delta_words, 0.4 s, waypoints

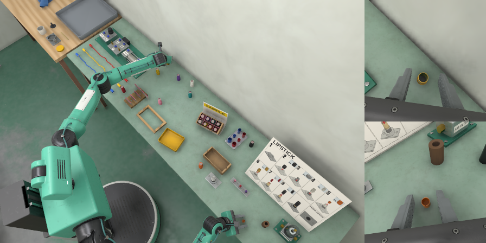R 215 1464 157, 77 62 16, 19 2 -98, 38. L -198 1423 1194, 13 75 64, 98 -1 -19, 46. Base. Camera 1490, -6 89 45, 100 7 0

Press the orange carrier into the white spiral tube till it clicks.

R right 0 tipaway 0 close 38 L right 0
